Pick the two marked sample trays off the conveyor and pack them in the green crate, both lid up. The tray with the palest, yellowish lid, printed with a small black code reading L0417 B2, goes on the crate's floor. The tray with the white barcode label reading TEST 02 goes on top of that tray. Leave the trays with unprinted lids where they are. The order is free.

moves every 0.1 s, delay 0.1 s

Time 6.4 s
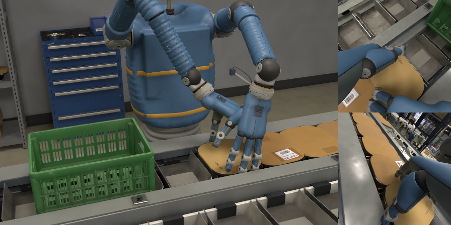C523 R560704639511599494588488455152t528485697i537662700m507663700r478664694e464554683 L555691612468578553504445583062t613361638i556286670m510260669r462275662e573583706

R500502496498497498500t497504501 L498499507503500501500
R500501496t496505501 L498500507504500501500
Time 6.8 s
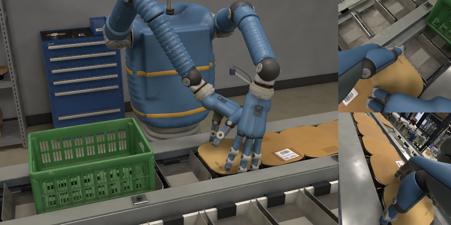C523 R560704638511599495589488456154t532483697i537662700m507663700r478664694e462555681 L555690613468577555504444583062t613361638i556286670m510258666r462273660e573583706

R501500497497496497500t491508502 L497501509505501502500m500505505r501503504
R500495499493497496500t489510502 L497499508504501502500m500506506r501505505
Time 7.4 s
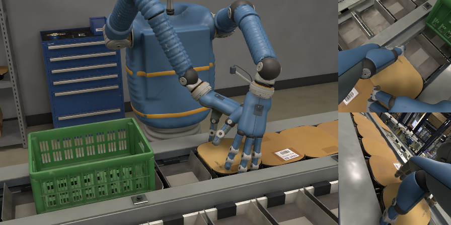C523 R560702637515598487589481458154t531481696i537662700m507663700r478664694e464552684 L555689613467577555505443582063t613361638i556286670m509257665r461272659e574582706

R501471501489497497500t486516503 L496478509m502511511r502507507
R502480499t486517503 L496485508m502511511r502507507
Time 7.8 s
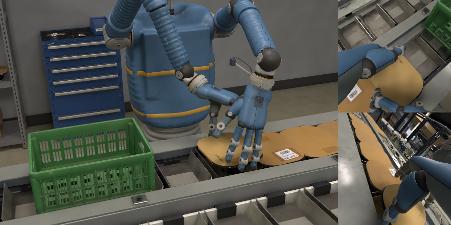C523 R559693639520595474587471460154t529482696i537662700m507663700r478664694e468545692 L555682613467578554504444583063t613361638i556286670m509258666r461273660e573577707

R504495495t486515502 Lm502513513r503507508
Rt486514501 Lr503507508
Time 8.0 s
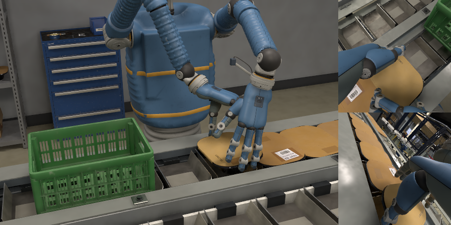C523 R559694639519595475587472460154t527482696i537662700m507663700r478664694e468545692 L555682613468578554504444583062t613361638i556286670m509259667r462274661e573578707

R503493496t486513501 Lm502513512
Rt486514501 Lm502513513r502507507
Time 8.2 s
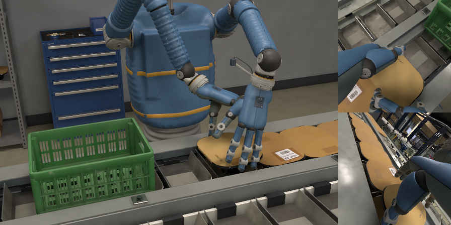C523 R559694639519595475587472460154t526481695i537662700m507663700r478664694e468545692 L555682613468578554504444583062t613361638i556286670m509259667r462274662e573578707

Rt485515502
Rt485516502 Lm502513512
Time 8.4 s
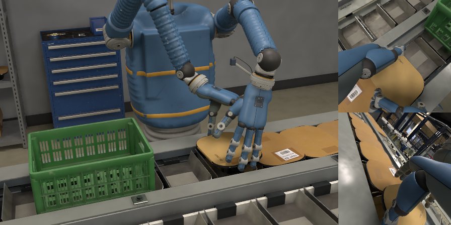C523 R559694639519595475587472460154t525479695i537662700m507663700r478664694e468545693 L555681613468578554504444583062t613361638i556286670m509260668r462275663e573577707

Lm502513512r502506505
Lm502513512
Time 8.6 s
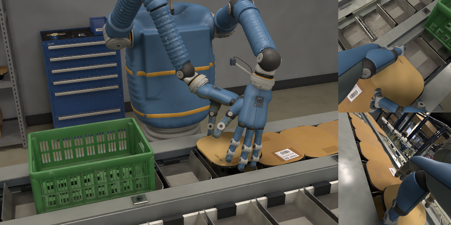C523 R559694639519595475587472460154t525478694i537662700m507663700r478664694e468545693 L555681613467578554504444583061t613361638i556286670m509260669r462276663e573577707

hold
Rt487517502 Lm503513512
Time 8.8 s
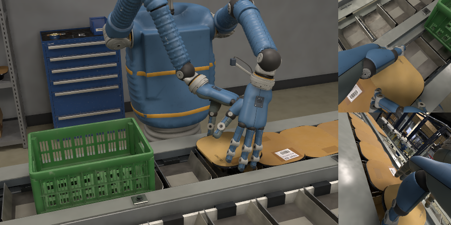C523 R559694639519595475587472460154t524478694i537662700m507663700r478664694e468545693 L555682613467578554504444583061t613361638i556286670m509260669r462276663e573577707

R503492496t489517503 L495499510m503514512r502504504
R503487496 L495494511
R503479497496495499500t490516503 L495485511
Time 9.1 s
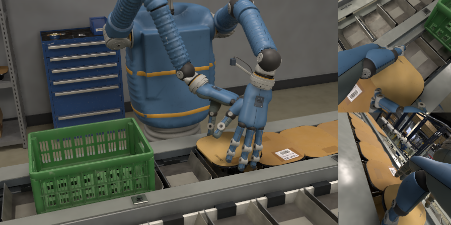C523 R559694639519595475587472460154t524479694i537662700m507663700r478664694e468544693 L555681613467578554504444583061t613361638i556286670m510261669r463276663e573577708

R502467499t491516503 L494473512m502514513
R499455501495496499500t491516503 L491461513r502503504
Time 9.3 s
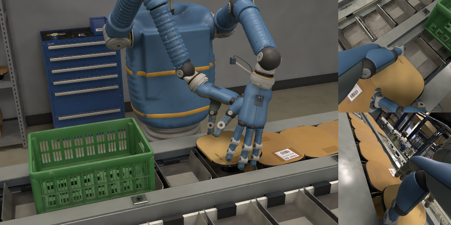C523 R559692639519595475587472460154t526478694i537662700m507663700r478664694e468543694 L555680613467578554504444583061t613361638i556286670m510261668r463276663e573576708

R492444501495496499500t492516503 L485451514
R484439501495496499500t492515502 L477444513r501504504
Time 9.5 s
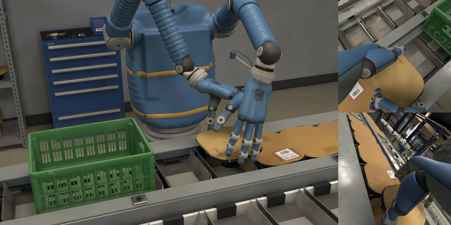C523 R559685640519594473587471460154t528479695i537662700m507663700r478664694e466539698 L554674614467578554503444583061t613361638i556286670m510261668r463276662e573572710

R473439498t493514502 L468445510504501502500r501504504
R464444495497495499500t493514502 L460450508505500502500
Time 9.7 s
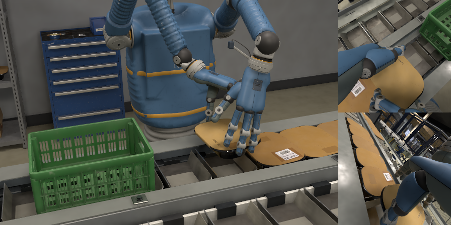C523 R556675641520594471587470461154t530480695i537662700m507663700r478664694e460532703 L552664615467578553503444583061t613361638i556286670m510261669r463275663e571567712

R456451491498495498500t493512502 L454457506505498503500
R450457490498494498500t491508501 L451463505505495503500m501514513r501504504
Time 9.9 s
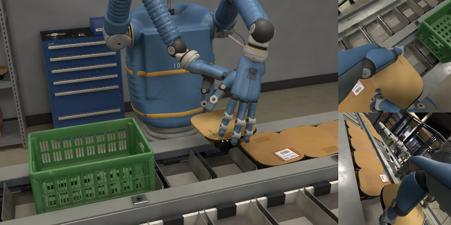C523 R550665641520593470587469462152t534485696i537662700m507663700r478664694e451526707 L546654615466578553502445583061t613361638i556286670m510261669r463275662e568564714

R446463489498494498500 L451467505505492504500
R445466489497493498500 L453470505506490505500e494514494
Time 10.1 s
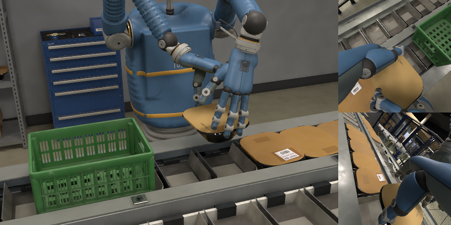C523 R543660640521593470587468463152t536485696i537662700m507663700r478664694e436523708 L540649614465578552501445583061t613361638i556286670m510261669r463275662e564562715

R447469489497493498500 L456472505506488505500m501513512e499514493
R450471488497494498500t486509501 L460474505506487506500e501513492
